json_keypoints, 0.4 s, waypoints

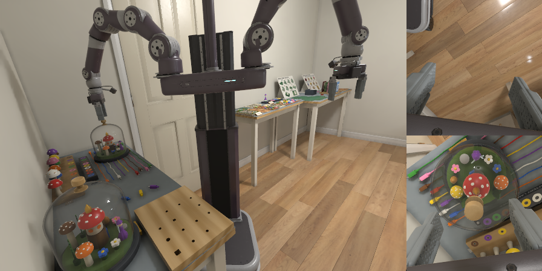R -63 -622 1020, -2 -1 -100, 92 39 -2, 85. L 67 545 1058, 0 0 -100, 0 100 0, 94. Base. Camera 879 25 1199, -94 -10 -32, -8 99 -8
{"right": {"points": [-60.1, -620.0, 1140.2, -110.8, -642.4, 1021.5, -14.3, -601.2, 1018.9]}, "left": {"points": [66.5, 545.1, 1177.7, 66.5, 602.1, 1057.7, 66.5, 488.1, 1057.7]}, "base": [0.0, 0.0, 0.000]}

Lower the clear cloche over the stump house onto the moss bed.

{"right": {"points": [-104.7, -568.5, 1174.5, -159.4, -592.0, 1055.7, -54.6, -547.4, 1053.3]}, "left": {"points": [66.7, 545.9, 1177.5, 66.7, 602.8, 1057.4, 66.7, 488.8, 1057.5]}}
